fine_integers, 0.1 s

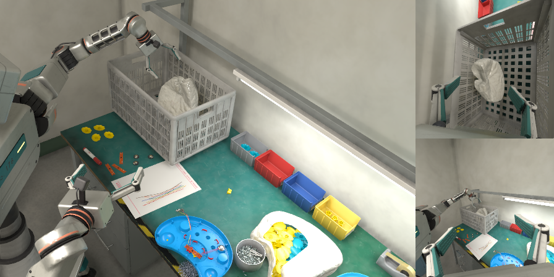R 479 -119 610, 12 98 -13, 98 -9 20, 144. L 481 796 373, 54 17 -83, -69 -48 -54, 124. Camera 710 -816 1346, 0 76 -65, 99 8 9
47925,-11852,61030,-13001,-14044,-13615,14391,48066,79622,37324,-23221,12813,-5626,12383

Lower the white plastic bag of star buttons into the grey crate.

47940,-11852,61019,-12999,-14045,-13610,14393,49883,82776,33824,-24254,12263,-7119,12380
